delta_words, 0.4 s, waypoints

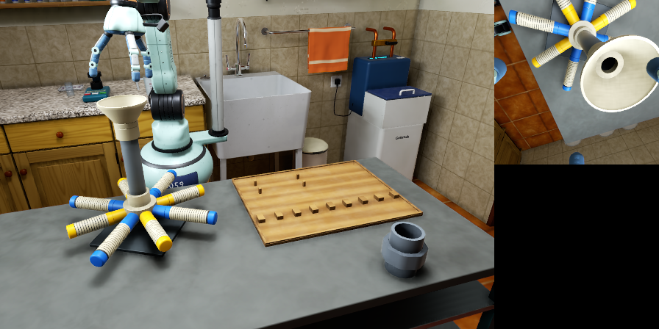R -298 180 885, -8 98 -16, -46 -18 -87, 140, tips 0 -78 146, 68 39 146, -68 39 147. Base. Camera 594, -1 44 90, 100 2 0

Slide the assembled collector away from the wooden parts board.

R left 2 away 39 tipaway 1 open 1t500500500i501501500m499501500 B500500500
